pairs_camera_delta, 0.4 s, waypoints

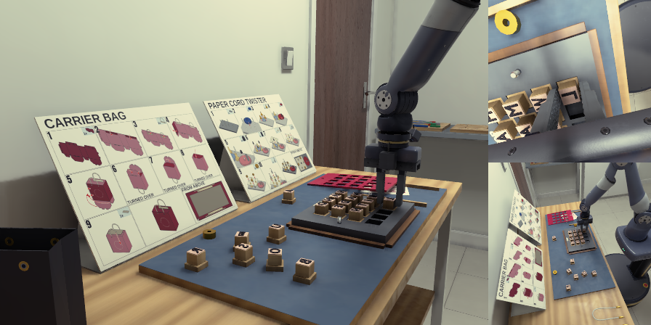R 327 82 959, 1 98 21, 83 10 -54, 29. Base. Camera 337, -1 -98 -20

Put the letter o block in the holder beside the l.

position x=+1 y=-12 z=-2 rotation rx=-0.8 ry=+0.0 rz=+0.1 grip=+7 | base forward=+0 left=+0 turn_left=+0.1
